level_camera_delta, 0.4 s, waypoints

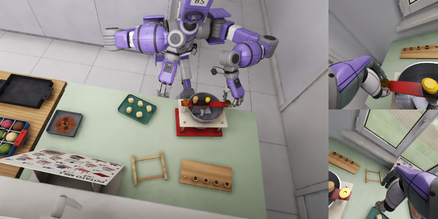R 70 731 565, 0 100 0, -32 -1 -95, 47, tips 15 16 124, 21 77 125, 4 77 125, -13 78 122. L 374 809 562, -1 100 -1, -58 0 81, 25, tips 15 -26 124, 21 -66 125, 4 -67 125, -13 -66 122. Base. Camera 1034, 6 85 53, 100 -7 0

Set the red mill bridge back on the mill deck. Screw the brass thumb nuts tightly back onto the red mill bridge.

R500500500500500500501t500499500i500500500m500500500r500500500 L499501501500535499482t502481494i499508497m500503498r500502499 B500500500
